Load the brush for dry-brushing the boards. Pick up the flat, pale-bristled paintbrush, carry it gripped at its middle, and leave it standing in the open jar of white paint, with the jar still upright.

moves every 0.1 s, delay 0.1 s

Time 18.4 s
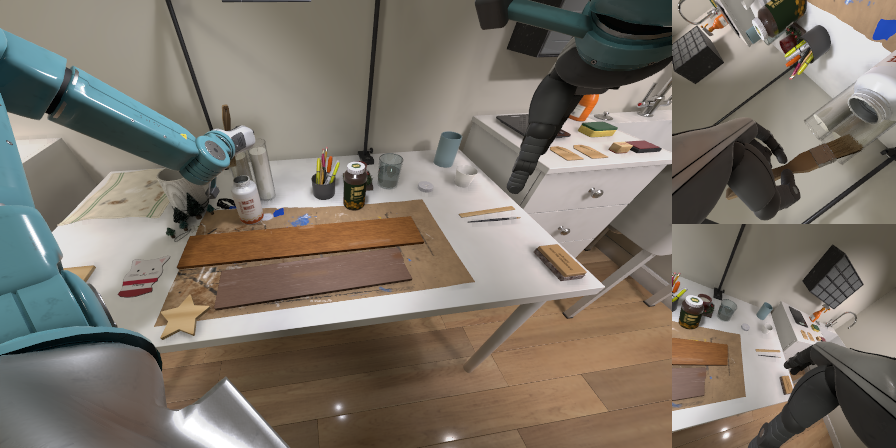C542 R557534316500600500560500580096t515488623i521606624m504606625e588501241 L430564404438514578422500438004t517467606i519441608m507456563e408504313

L500499500499500499500
L500498499497500497500
L501498498494500494500
L501499498492500491500
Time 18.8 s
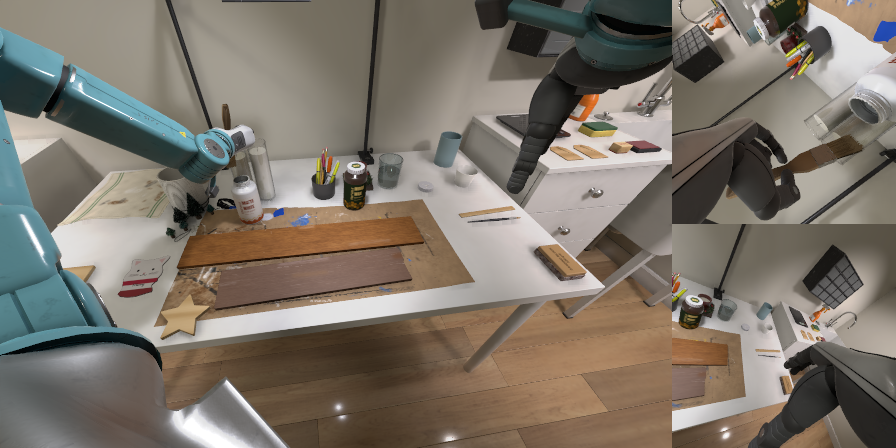C542 R557534316500600500560500580096t515488623i521606624m504606625e588501241 L430564404439517577422500438004t517467606i519441608m507456563e408503312

L501500499490500490500
L500502499490500489500
L501503499491500490500
L500504499492500492500
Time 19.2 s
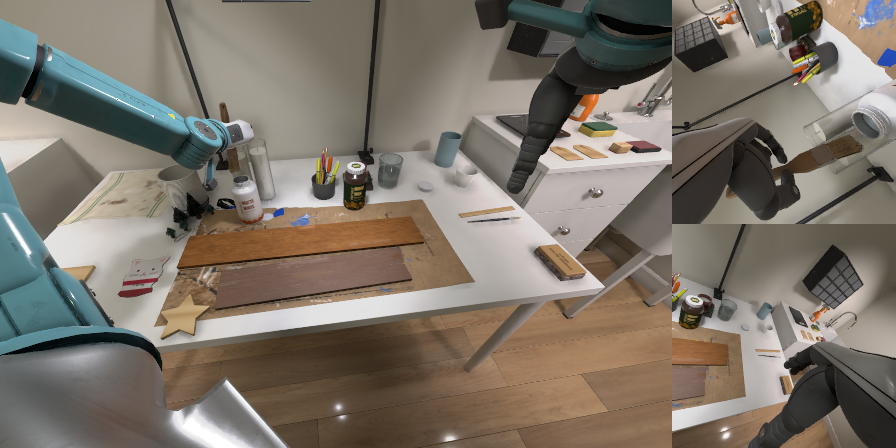C542 R557534316500600500560500580096t515488623i521606624m504606625e588501241 L431565403442535574422503438004t517467606i519441608m507456563e406500309

L500503500495500495500e502495498
hold
hold
hold
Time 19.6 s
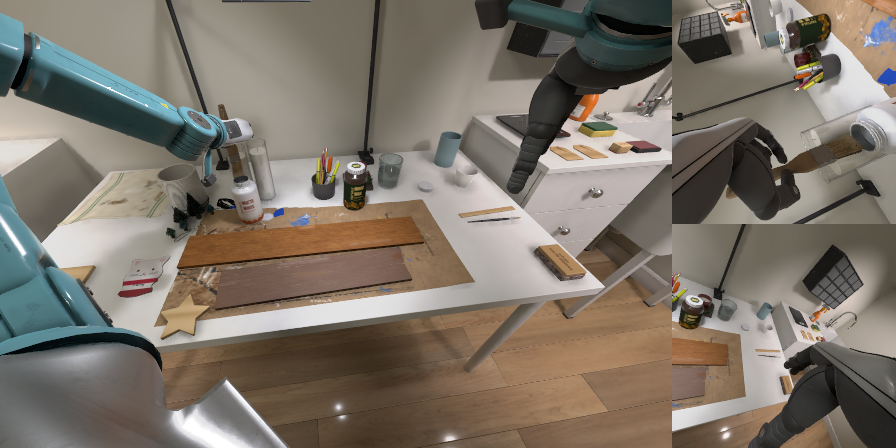C542 R557534316500600500560500580096t515488623i521606624m504606625e588501241 L431567403446545571422505437004t517467606i519441608m507456563e407498308

L500506499
L500512499501500500500
L500517500
L499519500
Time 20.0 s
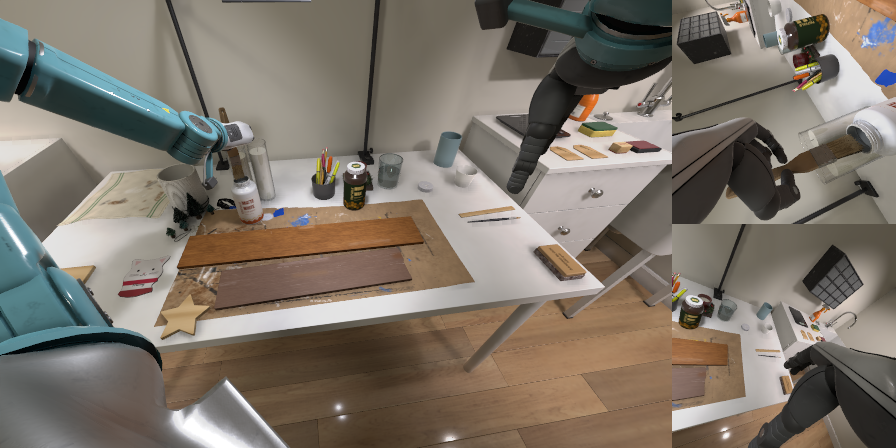C542 R557534316500600500560500580096t515488623i521606624m504606625e587501241 L431569403446545571422505437004t517467606i519441608m507456563e406501309

L499522500
L499524500
L500524500500500499500e496520507
L499524500499500499500
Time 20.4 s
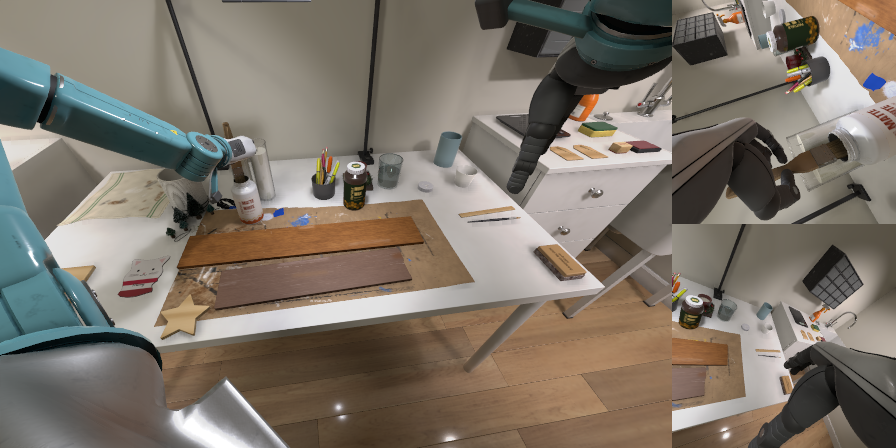C542 R557534316500600500560500580096t515488623i521606624m504606625e588501241 L431578403446544571422506437004t517467606i519441608m507456563e403509312

L500522501499500499500
L500519501499500499500
L499516500498500498500
L499512500
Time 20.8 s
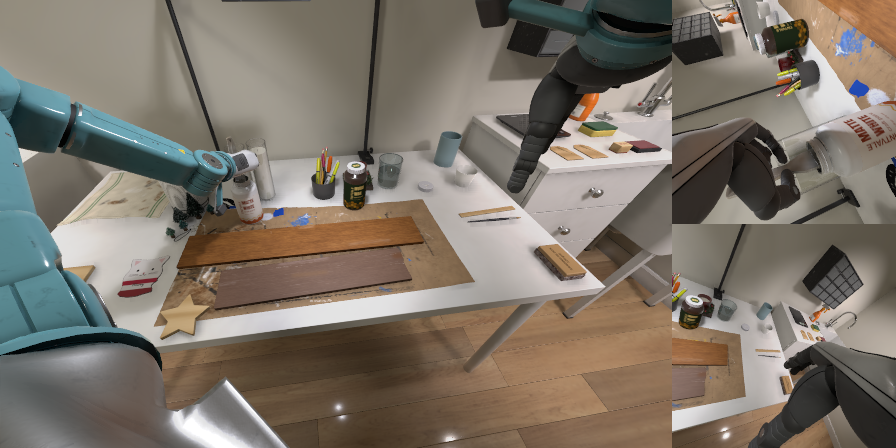C542 R556534316500600500560500580096t515488623i521606624m504606625e587501241 L430587403446546571422506437004t517467606i519441608m507456563e401516314

L500507500
L500504500499500499500
hold
L500501500
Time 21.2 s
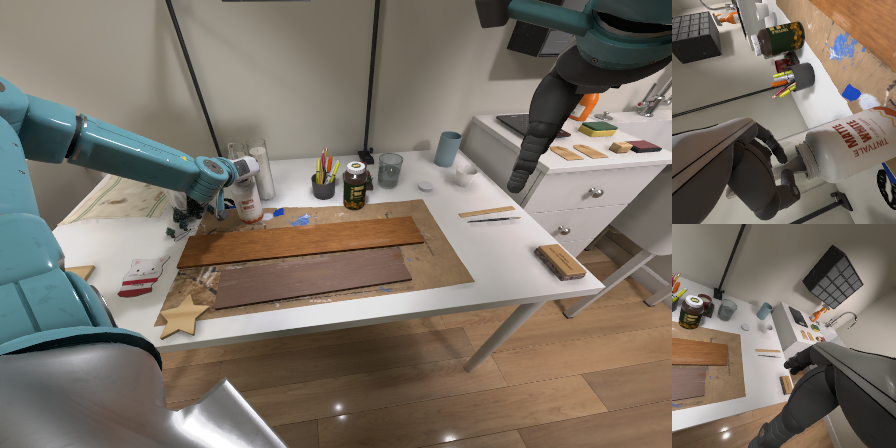C542 R557534316500600500560500580096t515488623i521606624m504606625e588501241 L430591403447548570422506437004t517467606i519441608m507456563e400520314

hold
hold
hold
hold
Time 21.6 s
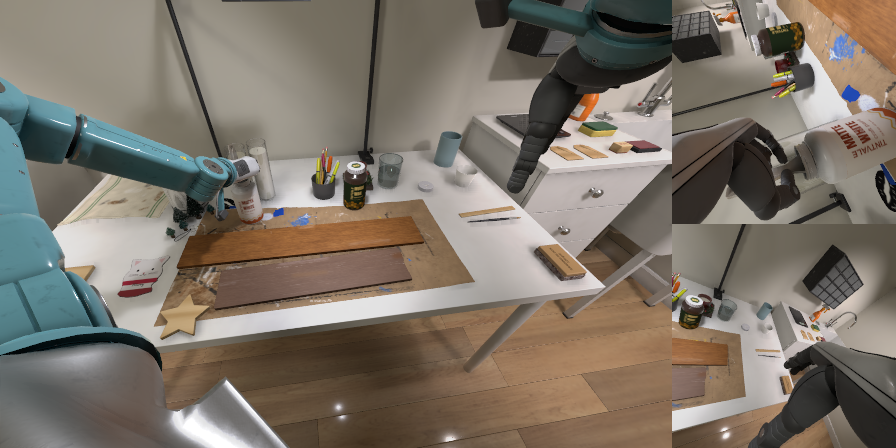C542 R556534316500600500560500580096t515488623i521606624m504606625e587501241 L430591403447549570423506437004t517467606i519441608m507456563e400520314

hold
Lt500496498i500507496
hold
hold
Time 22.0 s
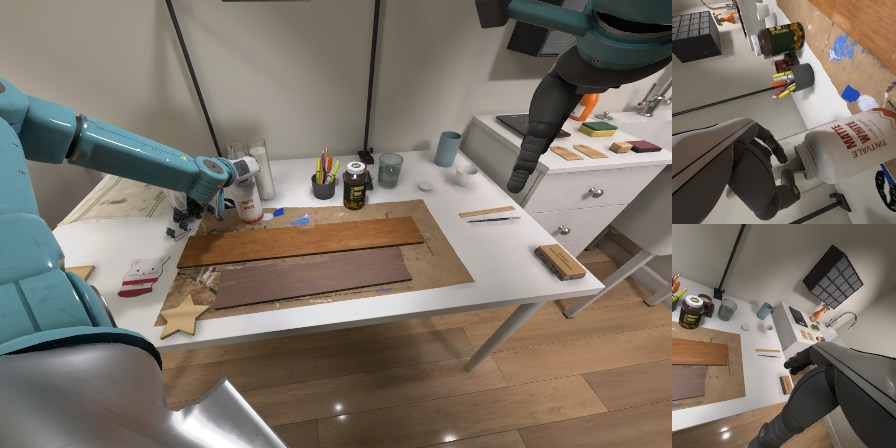C542 R556534316500600500560500580096t515488623i521606624m504606625e587501241 L430591403447549570423506437004t517467606i519441608m507456563e400520314

hold
hold
hold
hold
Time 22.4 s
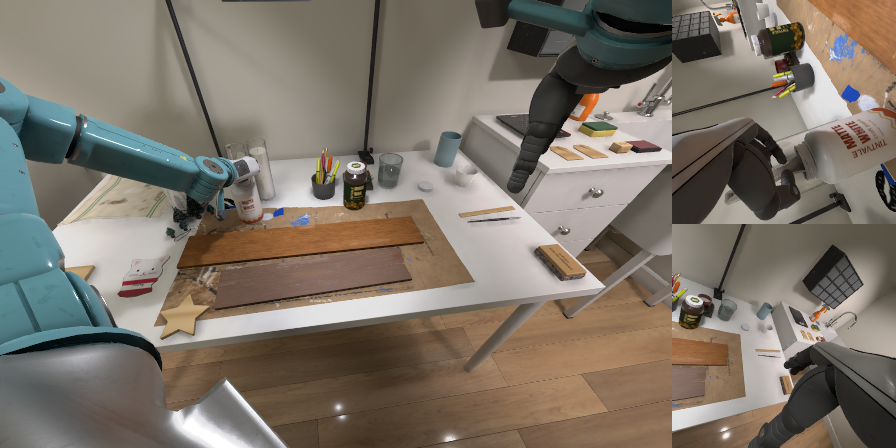C542 R556534316500600500560500580096t515488623i521606624m504606625e587501241 L430591403447549570423506437004t517468607i518441608m507456563e400520314

hold
hold
Li501506497
Lt500498499i500503499
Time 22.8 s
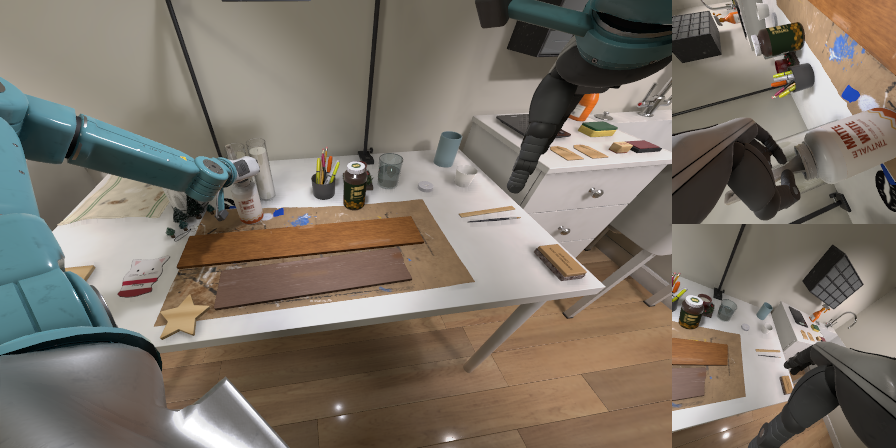C542 R557534316500600500560500580096t515488623i521606624m504606625e587501241 L430591403447549570423506437004t517468607i518441608m507456563e400520314

Lt500501500i500499500
hold
Lt500502500i500498500
Lt500502500i499496500m500501503
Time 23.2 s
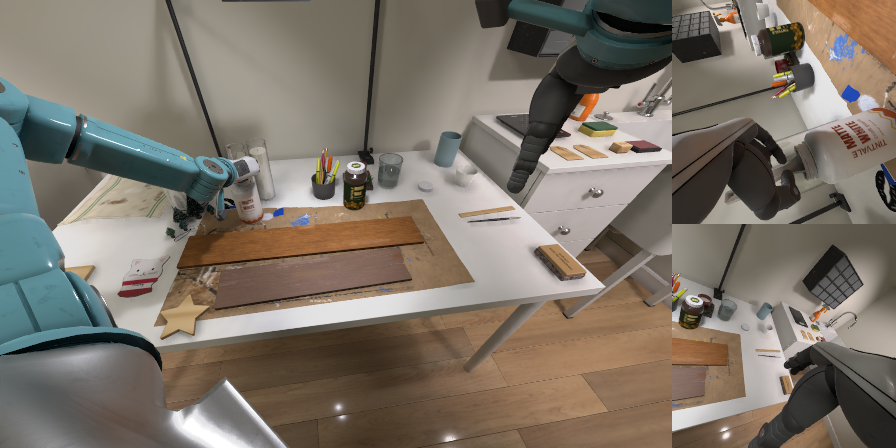C542 R557534316500600500560500580096t515488623i521606624m504606625e587501241 L430591403447549570423506437005t517468607i518441608m507456563e400520314

Lt500501500m500500506
Li500498500m500502507
Lm500500506
Lm500500505
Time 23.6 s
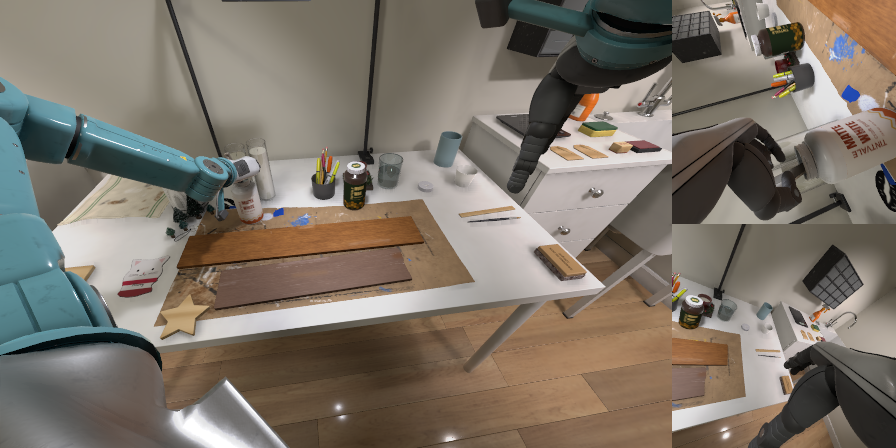C542 R557534316500600500560500580096t515488623i521606624m504606625e587501241 L430591403447549570423506437008t517470607i518437608m507456568e400520314

Lm500499504
hold
hold
hold
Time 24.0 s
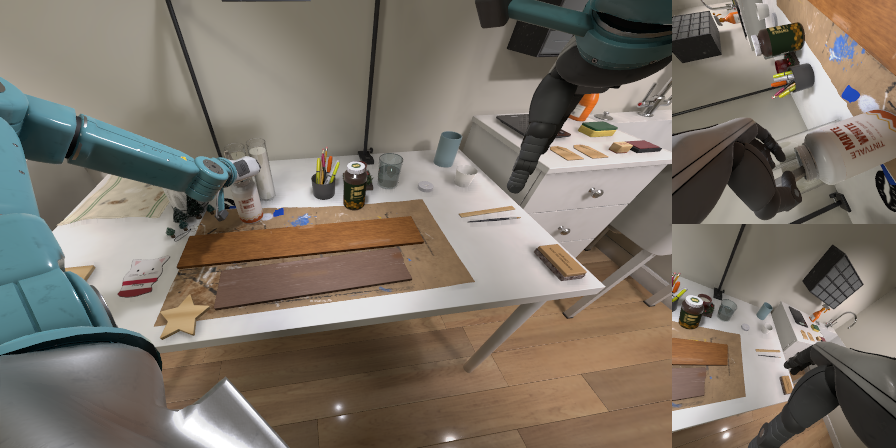C542 R557534316500600500560500580096t515488623i521606624m504606625e587501241 L430591403447549570423506437008t517470607i518437608m507456573e400520314

hold
hold
hold
hold
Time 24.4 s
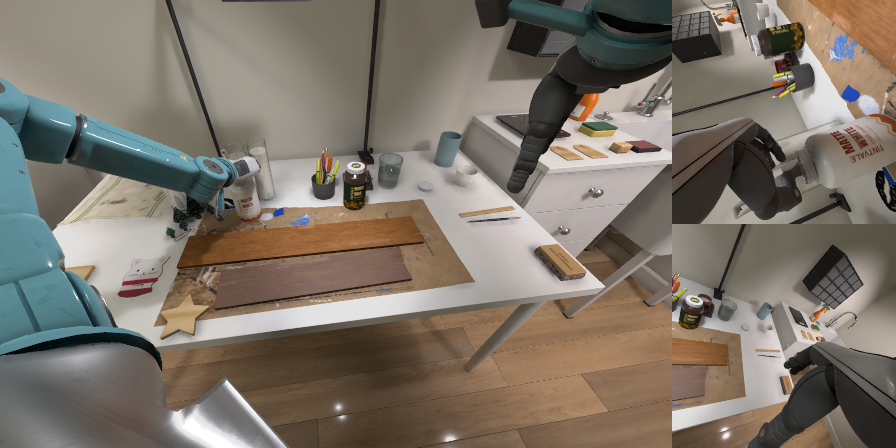C542 R557534316500600500560500580096t515488623i521606624m504606625e587501241 L430591403447549570423506437008t517470607i518437608m507456574e400520314

hold
hold
hold
hold
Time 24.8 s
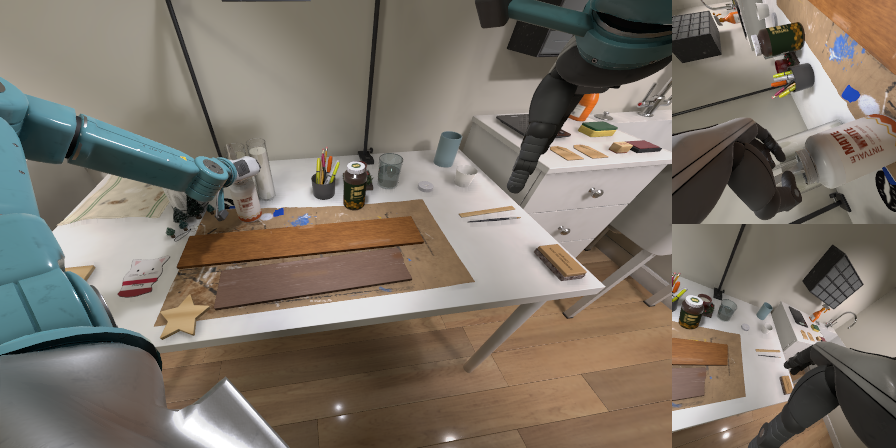C542 R556534316500600500560500580096t515488623i521606624m504606625e587501241 L430591403447549570423506437008t517470607i518437608m507456574e400520314

hold
hold
hold
hold
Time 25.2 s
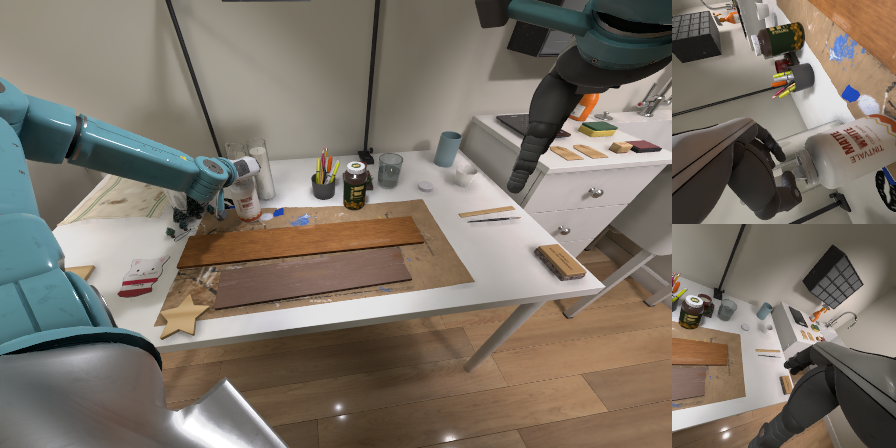C542 R557534316500600500560500580096t515488623i521606624m504606625e587501241 L430591403447549570423506437008t517470607i518437608m507456574e400520314

hold
hold
hold
hold
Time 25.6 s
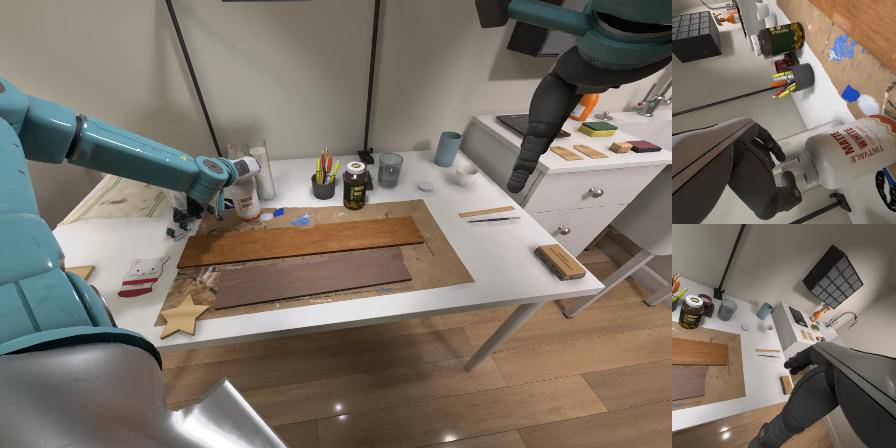C542 R557534316500600500560500580096t515488623i521606624m504606625e587501241 L430591403447549570423506437008t517470607i518437608m507456574e400520314

hold
hold
hold
hold
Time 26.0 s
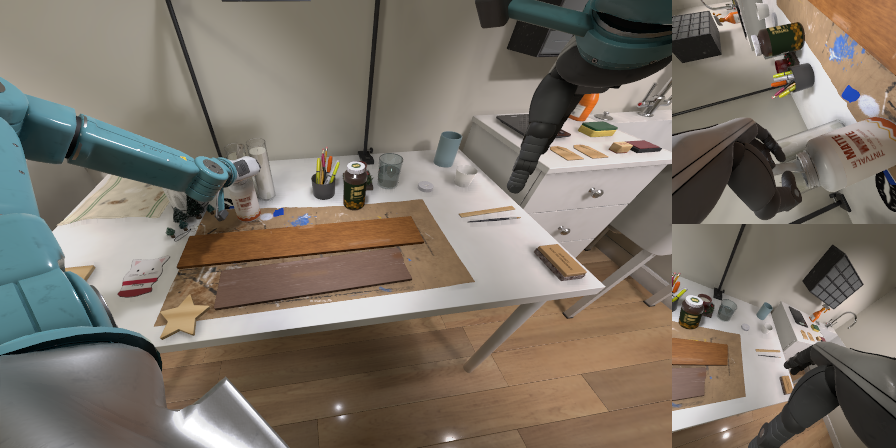C542 R556534316500600500560500580096t515488623i521606624m504606625e587501241 L430591403447549570423506437008t517470607i518437608m507456574e400520314

hold
hold
hold
hold
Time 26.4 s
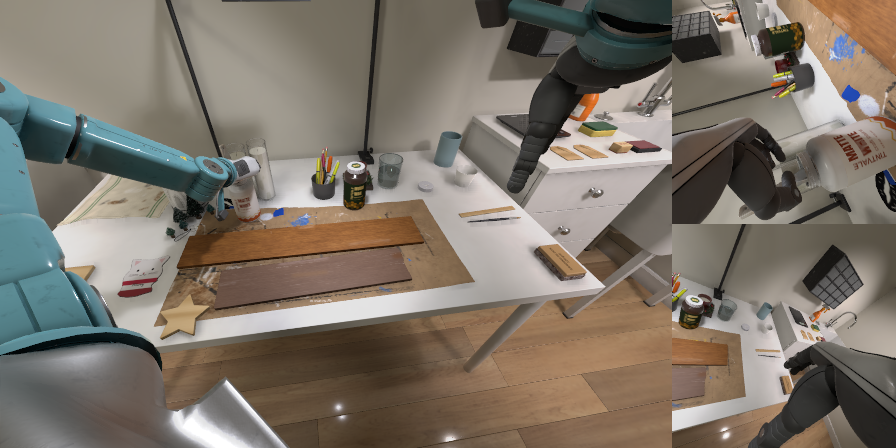C542 R557534316500600500560500580096t515488623i521606624m504606625e587501241 L430591403447549570423506437008t517470607i518437608m507456574e400520314

hold
hold
hold
hold
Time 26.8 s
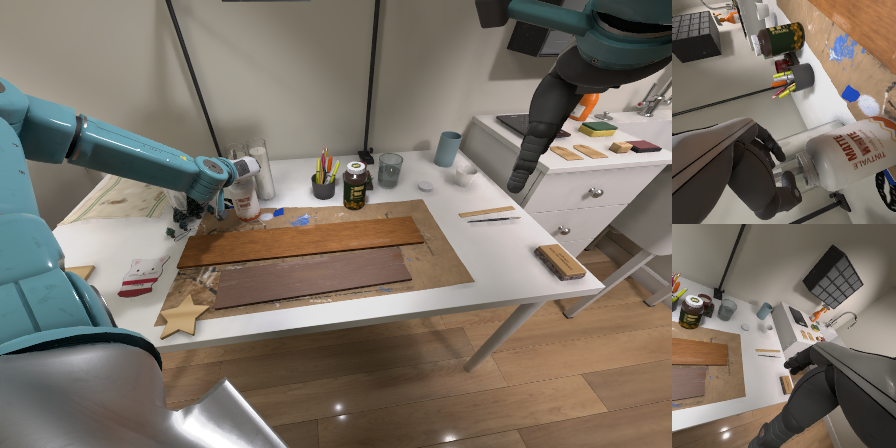C542 R557534316500600500560500580096t515488623i521606624m504606625e587501241 L430591403447549570423506437008t517470607i518437608m507456574e400520314

hold
hold
hold
hold
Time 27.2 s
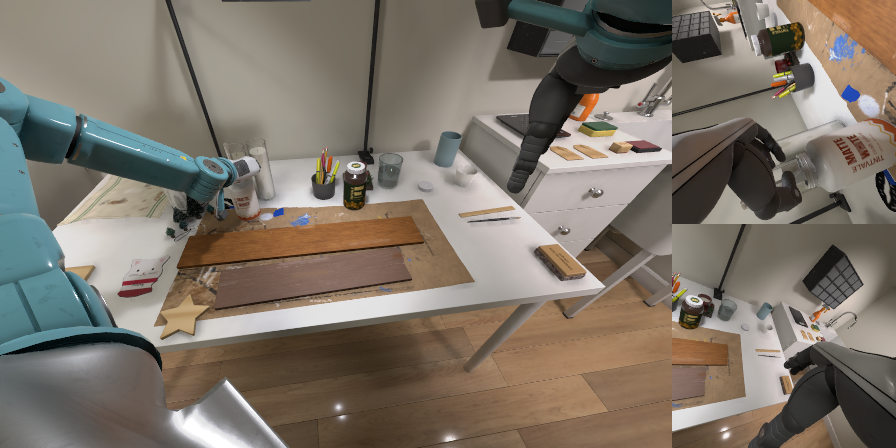C542 R557534316500600500560500580096t515488623i521606624m504606625e587501241 L430591403447549570423506437008t517470607i518437608m507456574e400520314

hold
hold
hold
hold
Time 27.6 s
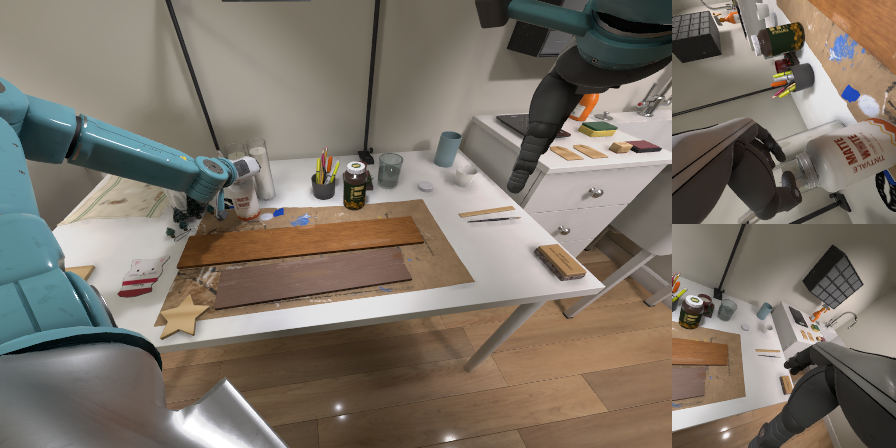C542 R557534316500600500560500580096t515488623i521606624m504606625e587501241 L430591403447549570423506437008t517470607i518437608m507456574e400520314

hold
hold
hold
hold
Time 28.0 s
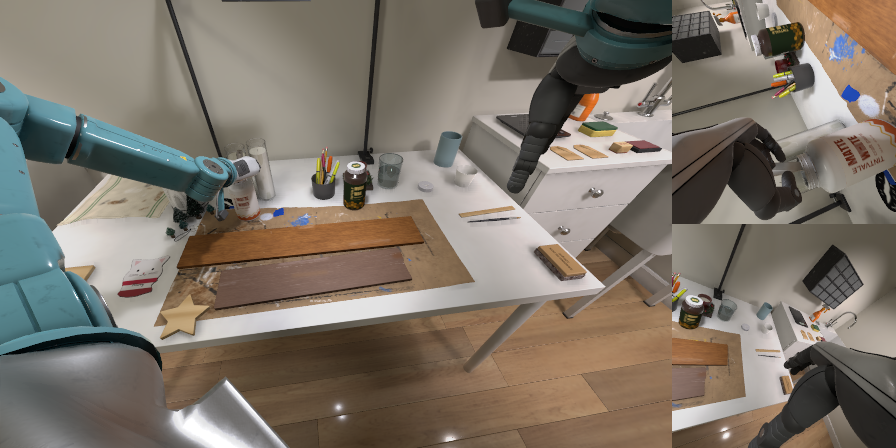C542 R557534316500600500560500580096t515488623i521606624m504606625e587501241 L430591403447549570423506437008t517470607i518437608m507456574e400520314

hold
hold
hold
hold
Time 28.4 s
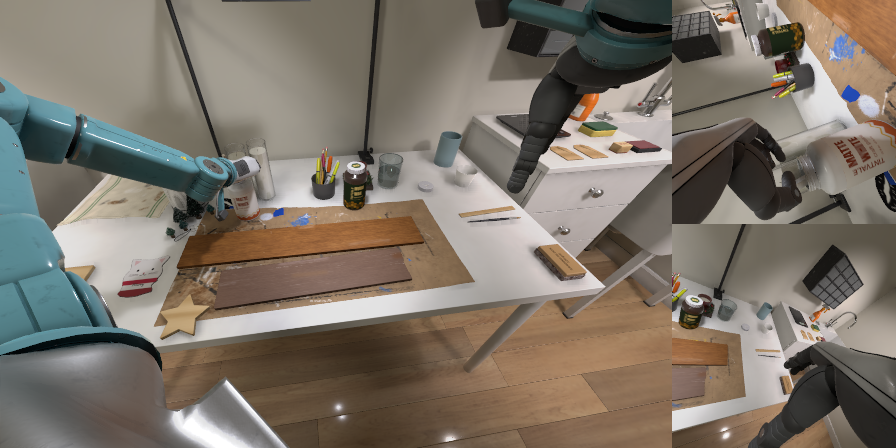C542 R557534316500600500560500580096t515488623i521606624m504606625e587501241 L430591403447549570423506437008t517470607i518437608m507456574e400520314

hold
hold
hold
hold
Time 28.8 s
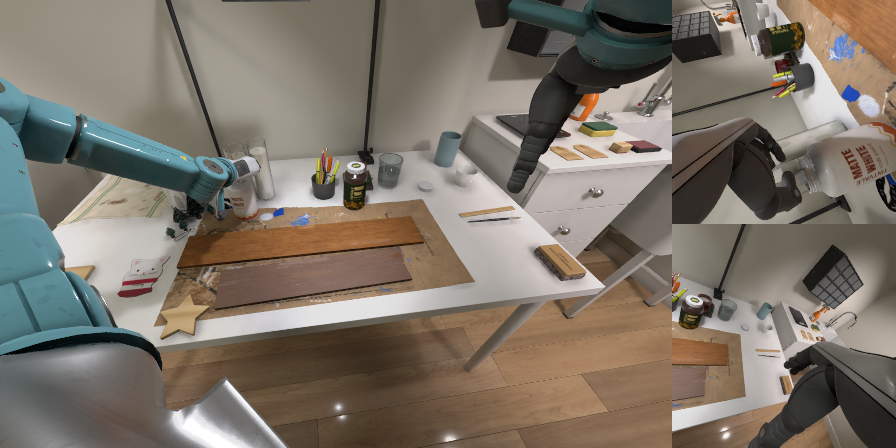C542 R557534316500600500560500580096t515488623i521606624m504606625e587501241 L430591403447549570423506437008t517470607i518437608m507456574e400520314

hold
hold
hold
hold
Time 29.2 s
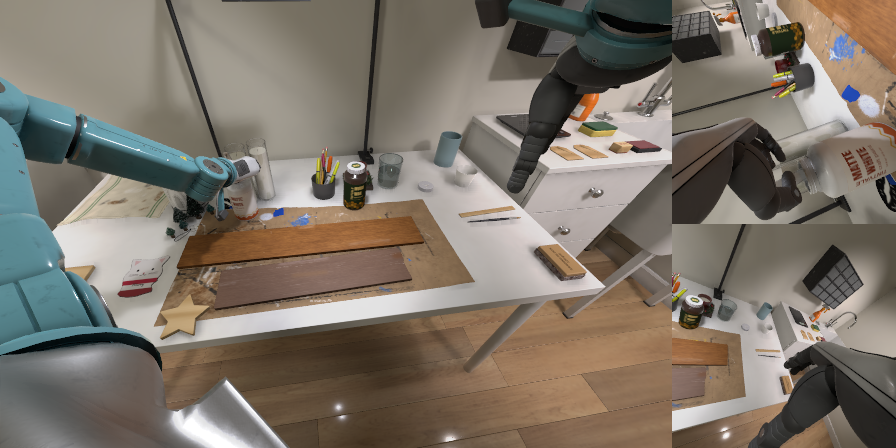C542 R557534316500600500560500580096t515488623i521606624m504606625e587501241 L430591403447549570423506437008t517470607i518437608m507456574e400520314

hold
hold
hold
hold
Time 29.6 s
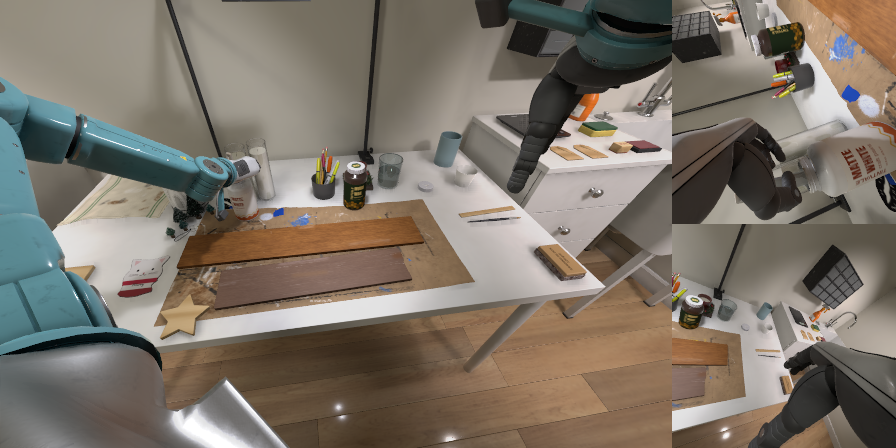C542 R557534316500600500560500580096t515488623i521606624m504606625e587501241 L430591403447549570423506437008t517470607i518437608m507456574e400520314

hold
hold
hold
hold
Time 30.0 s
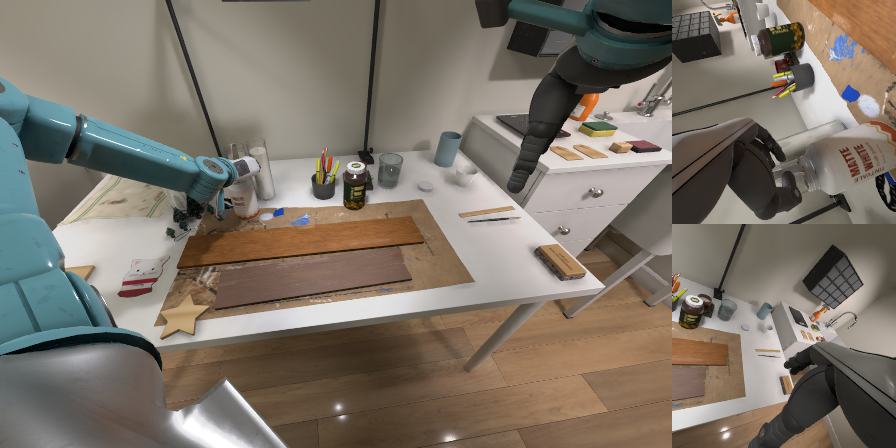C542 R557534316500600500560500580096t515488623i521606624m504606625e587501241 L430591403447549570423506437008t517470607i518437608m507456574e400520314

hold
hold
hold
Li499499501
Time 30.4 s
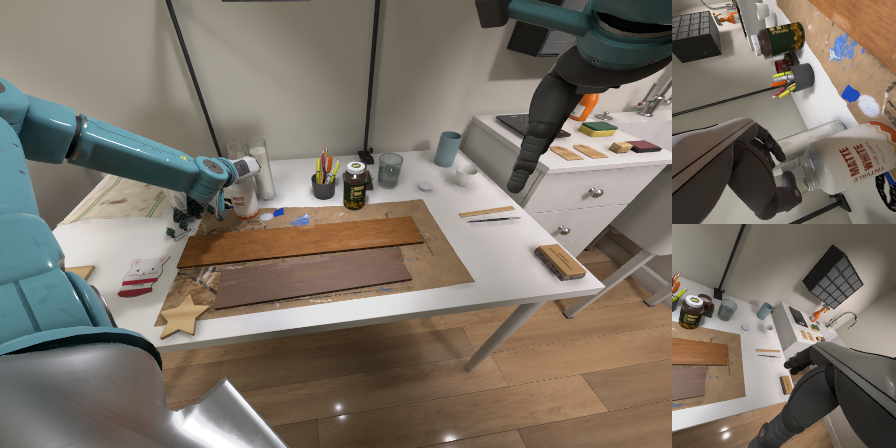C542 R557534316500600500560500580096t515488623i521606624m504606625e587501241 L430591403447549570423506437008t517470607i518437608m507456574e400520314

Lt501504505i499493509m499500508
Lt501515515i498478517m498495527
Lt502530517i501466515m497469546
Lt500536511i503466506m496447543
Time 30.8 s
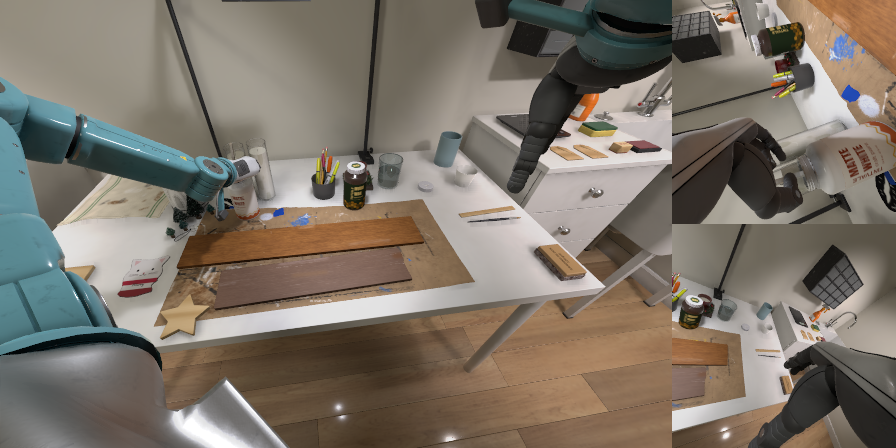C542 R557534316500600500560500580096t515488623i521606624m504606625e587501241 L430591403447549570422506437016t518474613i516429618m507457583e400520314

Lt498526504i505479500m499444525
Lt497515499m501468506
Lt497506499i502497500m502483500
Lm501493499
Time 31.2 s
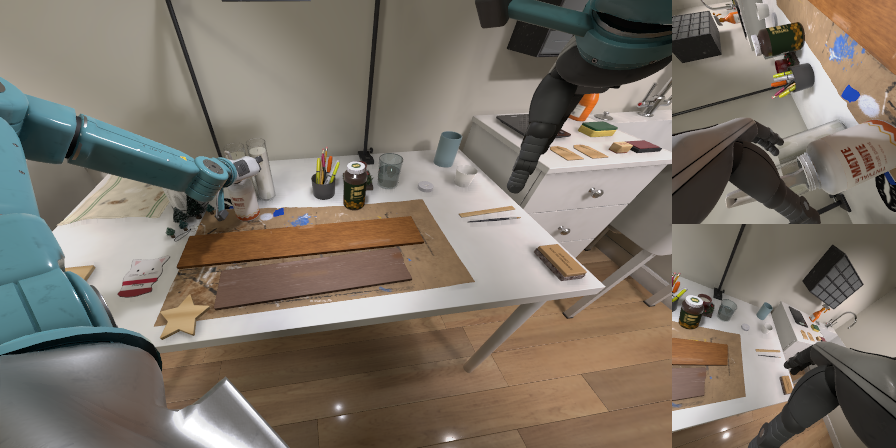C542 R557534316500600500560500580096t515488623i521606624m504606625e587501241 L430591403447549570423506437096t517509624i520395624m503401626e400520314

hold
hold
L498501501504505503500t500492501i500504501m500505500
L497501503508510505500t500486501i500510500m500511500
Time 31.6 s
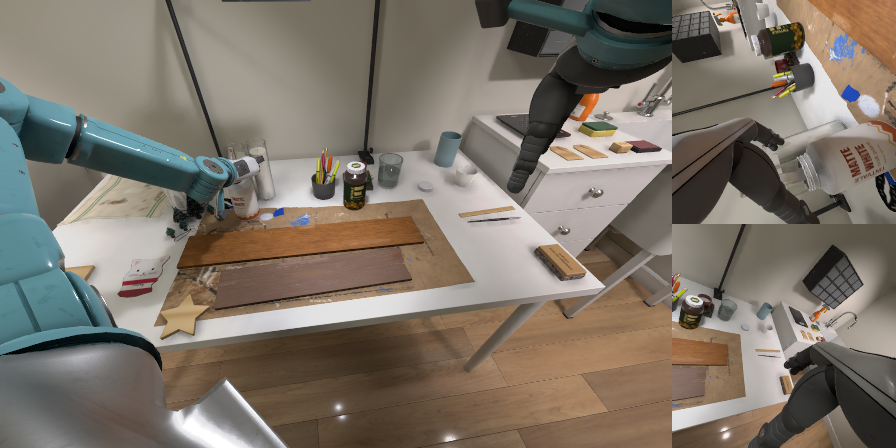C542 R557534316500600500560500580096t515488623i521606624m504606625e587501241 L430591403447549570423506437096t515512623i521396625m504394625e400520314

L497502503510512505500t500485501i500511500m500513500
L497502503511512506500t500487500m500512500
L496501503511511506500t500495500i500508499m500511500
L496501503511511506500t500495500i500505500m500505500
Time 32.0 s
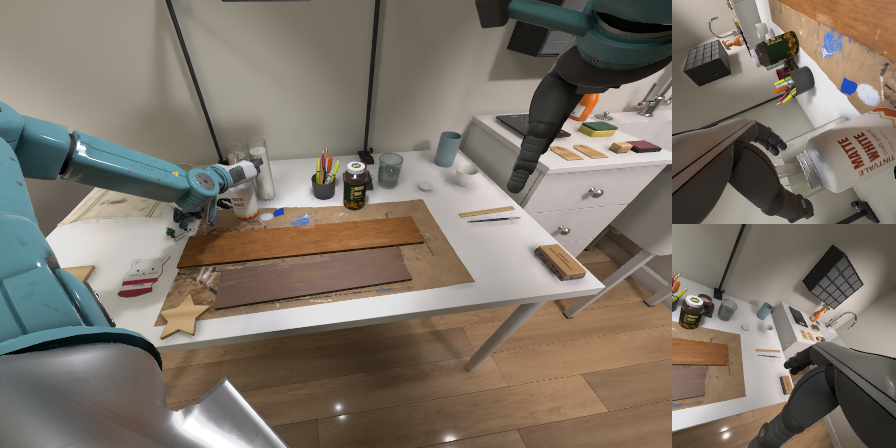C542 R557534316500600500560500580096t515488623i521606624m504606625e588501241 L429591405456535583413507451074t515496624i521408625m504407625e396525312

L496502503510512506500i500506500m500505500
L496502503510512506500t500494500i500501500m500499500
L496502503510512506500t500499500i500502500m500502500
L497501503511512506500
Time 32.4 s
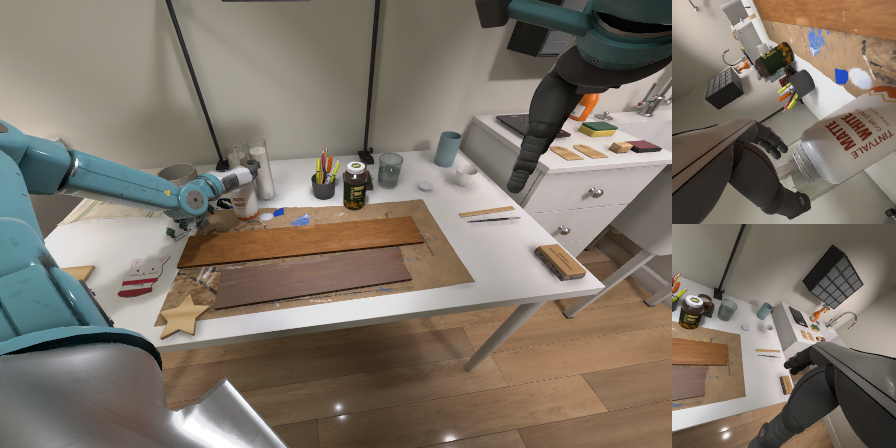C542 R557534316500600500560500580096t515488623i521606624m504606625e588501241 L428591406468518593406505467063t515491624i521414625m504413625e395530310

L496502503511512506500
L496502503509511505500
L498501502506507503500
hold
